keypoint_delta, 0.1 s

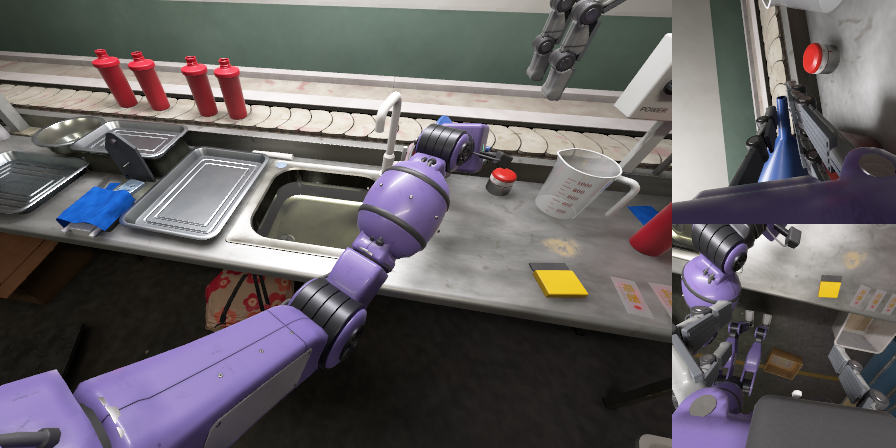R 293 116 303, 0 100 0, 98 0 -19, 128. L 336 347 577, 64 39 66, -4 88 -48, 19. Camera 648, 0 73 69, 100 0 0

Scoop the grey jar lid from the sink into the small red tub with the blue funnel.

R500500500 L488488511512480499506515484
